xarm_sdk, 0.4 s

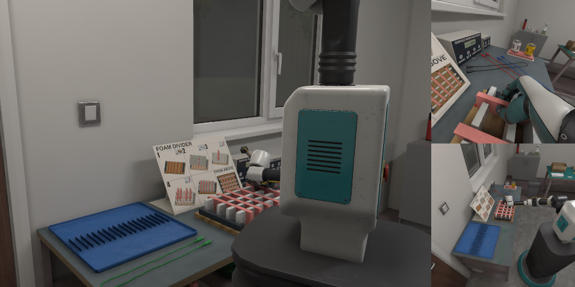R 389 -719 83, 41 -22 -89, -35 -93 7, 9, tips 16 35 123, 21 59 125, 5 59 125, -10 40 67, -21 39 59. Base. Camera -109 682 568, 44 -88 -19, -89 -45 1
arm.set_servo_cartesian([389.5, -719.0, 83.0, 175.2, -27.3, -18.4])
arm.set_gripper_position(76)
arm.move_thumb(15.9, 35.5, 123.2)
arm.move_index(20.6, 59.3, 125.1)
arm.move_middle(4.6, 58.8, 125.0)
arm.move_ring(-9.9, 40.1, 66.6)
arm.move_little(-21.0, 38.6, 59.3)
base.move(0.0, 0.0, 0.0)

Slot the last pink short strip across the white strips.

arm.set_servo_cartesian([389.0, -718.9, 74.4, 174.8, -27.3, -18.3])
arm.set_gripper_position(0)
arm.move_thumb(15.2, 34.9, 122.1)
arm.move_index(20.5, 60.6, 124.5)
arm.move_middle(4.7, 61.7, 124.3)
arm.move_ring(-10.0, 40.2, 66.9)
arm.move_little(-20.7, 38.6, 59.3)
base.move(-0.1, -0.1, 0.0)
